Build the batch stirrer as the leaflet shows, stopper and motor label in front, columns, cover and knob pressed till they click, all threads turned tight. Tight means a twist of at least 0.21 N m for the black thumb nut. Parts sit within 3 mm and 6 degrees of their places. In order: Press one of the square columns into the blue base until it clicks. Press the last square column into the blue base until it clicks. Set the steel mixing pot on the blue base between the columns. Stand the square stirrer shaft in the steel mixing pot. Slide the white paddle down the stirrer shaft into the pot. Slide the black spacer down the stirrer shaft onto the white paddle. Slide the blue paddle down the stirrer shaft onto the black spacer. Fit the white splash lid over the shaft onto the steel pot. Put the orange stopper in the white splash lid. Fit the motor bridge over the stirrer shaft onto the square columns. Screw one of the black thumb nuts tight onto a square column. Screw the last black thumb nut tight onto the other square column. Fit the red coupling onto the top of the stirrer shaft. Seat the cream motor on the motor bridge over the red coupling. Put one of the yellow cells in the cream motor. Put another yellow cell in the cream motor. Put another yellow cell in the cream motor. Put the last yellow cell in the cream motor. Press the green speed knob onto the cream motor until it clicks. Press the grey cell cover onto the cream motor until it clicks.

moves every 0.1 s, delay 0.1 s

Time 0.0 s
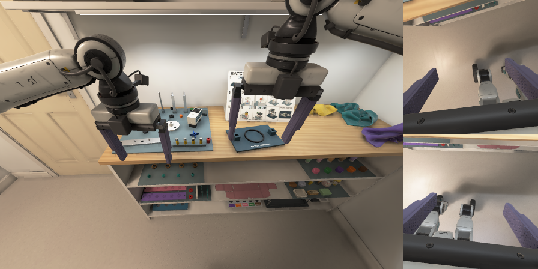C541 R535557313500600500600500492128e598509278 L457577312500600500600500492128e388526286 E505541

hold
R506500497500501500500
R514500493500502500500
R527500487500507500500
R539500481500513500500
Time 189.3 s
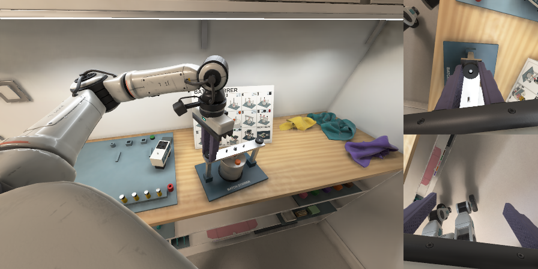C540 R597558250500600500553500415128e622517184 L504586325499600500455500589029e431532331 E533540

L501500500500555500500
L501501500500555500500e500500500
L501501500499555500500
L501501500499554500500
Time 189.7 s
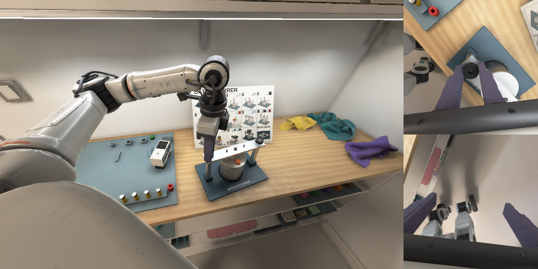C540 R597558250500600500553500415128e622517184 L504586325499600501537500593029e432533332 E533540

L501501499500554500500
L501501499500555500500
L501501499499555501500
L501501499499555501500e501499500
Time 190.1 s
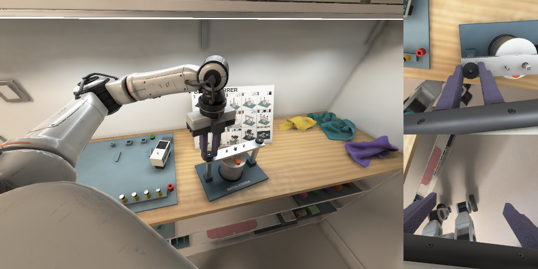C540 R597558250500600500553500415128e622517184 L504586325500600501594500534029e432534332 E533540

L501501499500555501500
L501501499500555501500
L501501499499555501500
L500501499499555501500
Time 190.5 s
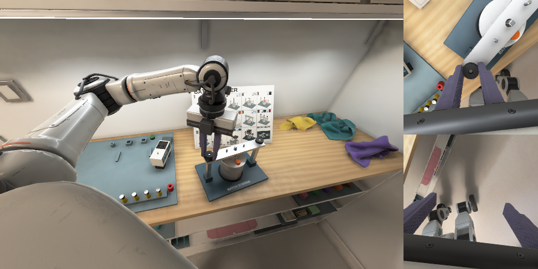C540 R597558250500600500553500415128e622517184 L505586325500600501588500453029e432535332 E533540

L500501499500555501500
L500501499500555500500
L500501499500551500500
L500501499500532501500
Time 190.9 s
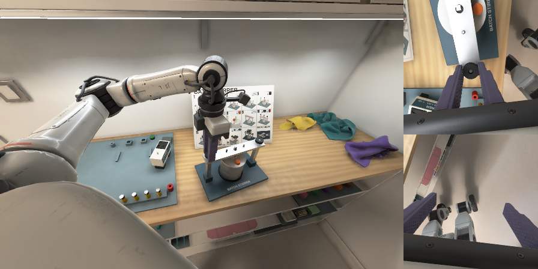C540 R597558250500600500553500415128e622517184 L504586325500600500524500403028e432536332 E533540

hold
hold
L500500499500500500500
L500500499500500500510
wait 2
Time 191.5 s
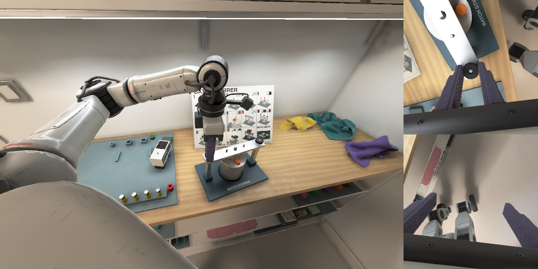C540 R597558250500600500553500415128e622517184 L504586325500600500505500400029e432537332 E533540

hold
L500501500500496500500
L500501501500476500500e499495501
L500500501500455500500
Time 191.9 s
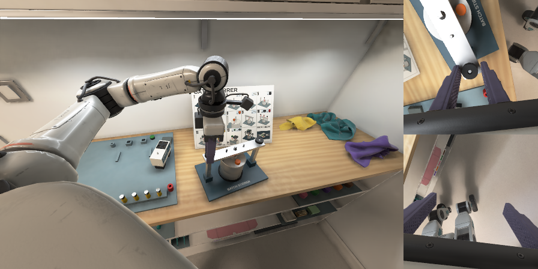C540 R597558250500600500553500415128e622517184 L505586324500600500507500400039e432537332 E533540

L500499500500447500500
L499500500500445500500
L500500500501445500500
L500500500501445500500
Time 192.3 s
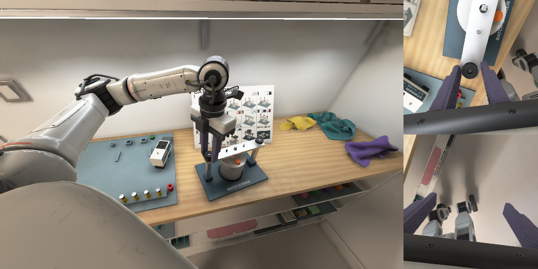C540 R597558250500600500553500415128e622517184 L504586325499600500574501433039e432535332 E533540

L500500500500445499500
L500500500500445499500
L500500500500445500500e499496500
L500500500500445500500
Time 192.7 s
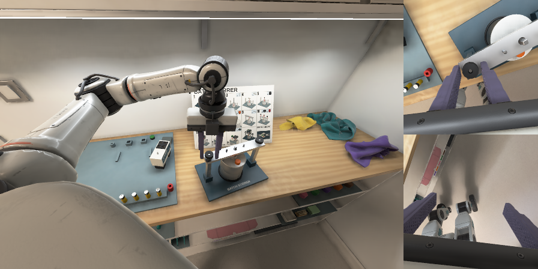C540 R597558250500600500553500415128e622517184 L504586325500600501599500511039e432535332 E533540

L500500500500446500500
L499500500500446500500
L500500500501445500500
L500500500501445499500e499495499
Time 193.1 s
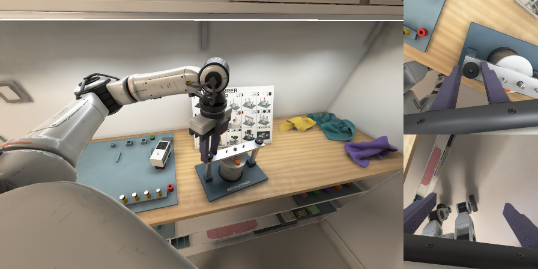C540 R597558250500600500553500415128e622518184 L504587324499600500558501581039e432535332 E533540

L500500500500445499500
L500499500500445499500
L500500500500445500500
L500501499500445500500
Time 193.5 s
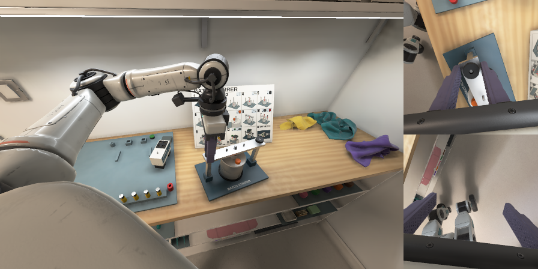C540 R596557250500600500553500415128e622517184 L504585325500600500478500597039e431532331 E533540

L500500499500445500500
L500500500501445500500
L500500501501446500500e499496500
L501500500500446500500
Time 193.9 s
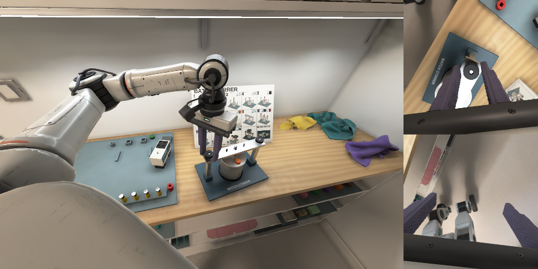C540 R596557250500600500553500415128e622517184 L504585324499600500412499548039e431532331 E533540

L500500500500445500500
L500501500500445500500
L500500500500445500500e498494499
L500500500500449500500
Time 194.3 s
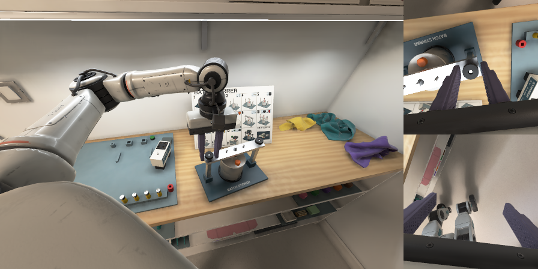C540 R597559250500600500553500415128e622518184 L504587325500600500406500466039e431532331 E533540

L500499500501469500500
L500499500500489500500
hold
hold
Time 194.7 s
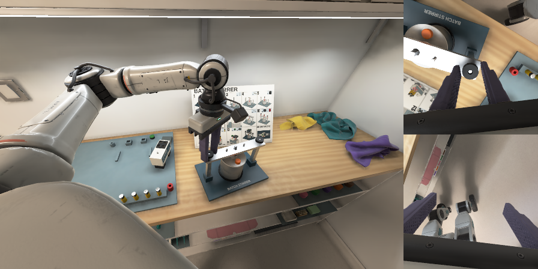C540 R596557250500600500553500415128e622517184 L504585325500600500433500425039e431529331 E533540

L500500500500501500461
hold
hold
hold
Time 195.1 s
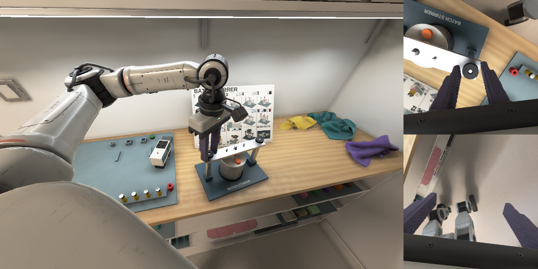C540 R596557250500600500553500415128e622517184 L504585325500600500433500426035e431529331 E533540

L500500499
hold
L500500499500504500500
L500500499500522500500
L500500499500541500500
